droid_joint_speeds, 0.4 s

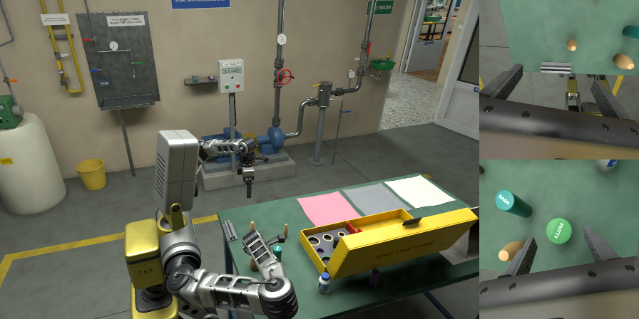R joints 117 44 -113 136 -107 68 80, 383 -112 105, 44 12 -89, 27 -96 0, 76. L joints 115 51 -84 104 -67 110 46, 391 221 252, 0 0 -100, -21 -98 0, 110. Torso joints 366. Base. Camera 27 -861 1037, 26 83 -49, 95 -30 -2

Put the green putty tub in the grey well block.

[-0.03, -0.03, 0.00, -0.03, -0.01, -0.02, -0.01, 0.31, 0.00, 0.00, 0.00, 0.00, 0.00, 0.00, 0.00, 0.00, 0.000, 0.000, 0.000, 0.000]
